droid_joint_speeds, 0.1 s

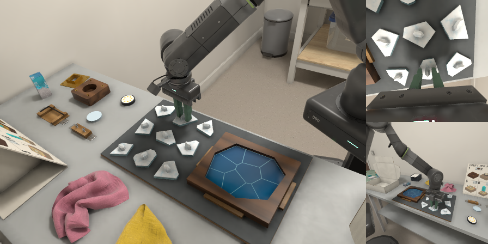R joints 22 48 81 0 51 -41, 531 -261 834, 0 0 -100, 32 -95 0, 24. Torso joints 421. Base. Camera 787 331 1386, -29 -68 -67, -88 47 -10

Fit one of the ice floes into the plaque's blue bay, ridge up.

[0.00, 0.00, 0.00, 0.00, 0.00, 0.00, 1.00, 0.000, 0.000, 0.000, 0.00]
